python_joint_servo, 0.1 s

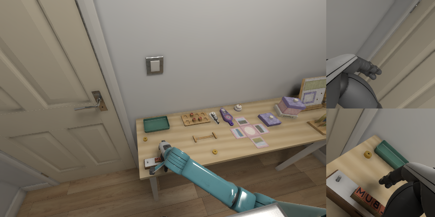R joints 10 16 -46 107 -10 -74 51, 391 -73 50, 0 5 -100, 100 0 0, 96, tips 16 -12 123, 24 102 126, 6 106 125. L joints 32 102 19 134 60 -90 154, 391 429 682, 97 -12 -20, -10 -99 11, 96, tips 15 12 123, 24 -105 124, 6 -106 125. Torso joints 429. Base. Head -11 44. Camera 113 -16 669, 70 -14 -70, -20 -98 0
right.servo_j([0.180, 0.273, -0.798, 1.875, -0.173, -1.299, 0.893])
right.gripper.move(0.096)
right.move_thumb(0.016, -0.012, 0.123)
right.move_index(0.024, 0.102, 0.126)
right.move_middle(0.006, 0.106, 0.125)
left.servo_j([0.566, 1.781, 0.337, 2.346, 1.041, -1.573, 2.682])
left.gripper.move(0.096)
left.move_thumb(0.015, 0.012, 0.123)
left.move_index(0.024, -0.105, 0.124)
left.move_middle(0.006, -0.106, 0.125)
torso.move(0.429)
base.move(0.000, 0.000, 0.000)
head.move(-0.196, 0.776)

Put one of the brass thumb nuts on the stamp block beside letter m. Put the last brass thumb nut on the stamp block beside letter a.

right.move_thumb(0.016, -0.011, 0.123)
right.move_index(0.023, 0.105, 0.125)
right.move_middle(0.006, 0.107, 0.125)
left.servo_j([0.544, 1.714, 0.278, 2.294, 1.092, -1.528, 2.520])
left.move_index(0.023, -0.106, 0.124)
head.move(-0.195, 0.776)
